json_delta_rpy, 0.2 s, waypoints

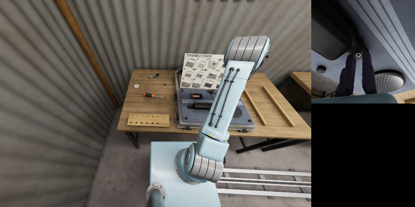R 439 -277 102, 0 0 -100, 87 -50 0, 13. Base. Head 0 55. Camera 12 185 740, 57 0 -82, 0 -100 0

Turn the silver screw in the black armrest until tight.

{"arm": {"position": {"x": 1.0, "y": 3.0, "z": 0.0}, "rotation": {"roll": 0.0, "pitch": 0.0, "yaw": 29.5}}}
